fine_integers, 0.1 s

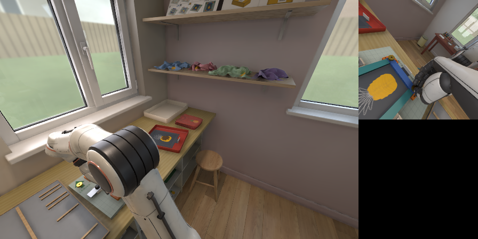R 505 32 871, 1 -1 -100, -76 -65 0, 2, tips 17 57 173, 33 79 175, 8 82 176, -14 60 80, -31 59 73. Base. Camera 8 96 1452, 64 -59 -49, -68 -73 0
50514,3244,87090,28462,-13135,246,171,1747,5737,17285,3257,7864,17501,816,8213,17635,-1445,6046,8044,-3131,5914,7304,0,0,0

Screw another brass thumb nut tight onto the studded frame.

50331,3271,86426,24616,-19420,-44,0,2320,6375,17101,3239,7979,17542,794,7776,17434,-1445,6146,7944,-3108,5900,7327,-8,8,-1
